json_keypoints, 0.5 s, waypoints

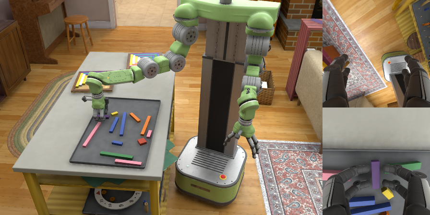R 515 -512 814, -11 -5 -99, -93 -36 12, 24, tips 18 -20 131, 18 20 130, -18 20 130, -18 -20 131. L 473 256 833, 0 1 -100, -19 -98 -1, 126, tips 18 74 147, 18 -74 147, -18 -74 147, -18 74 147. Base. Camera 1644 415 1848, -74 -36 -57, -43 90 -2
{"right": {"points": [528.6, -506.2, 932.7, 535.6, -503.8, 810.9, 495.0, -519.4, 816.2], "thumb": [18.4, -20.2, 130.8], "index": [18.4, 19.6, 130.2], "middle": [-18.4, 20.4, 130.2], "ring": [-18.4, -19.9, 130.6]}, "left": {"points": [472.3, 255.1, 953.3, 458.5, 184.1, 832.9, 486.6, 327.5, 833.7], "thumb": [18.4, 74.0, 146.6], "index": [18.4, -74.1, 146.5], "middle": [-18.4, -74.1, 146.5], "ring": [-18.4, 74.1, 146.5]}, "base": [0.0, 0.0, 0.000]}

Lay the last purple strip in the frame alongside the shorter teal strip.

{"right": {"points": [528.3, -506.2, 930.9, 530.7, -505.5, 809.7, 499.3, -517.6, 813.8], "thumb": [18.4, -14.2, 130.8], "index": [18.4, 15.5, 131.1], "middle": [-18.4, 15.4, 131.2], "ring": [-18.4, -14.9, 130.6]}, "left": {"points": [472.4, 255.3, 953.3, 458.5, 184.2, 832.9, 486.6, 327.6, 833.6]}, "base": [0.1, 0.1, 0.000]}
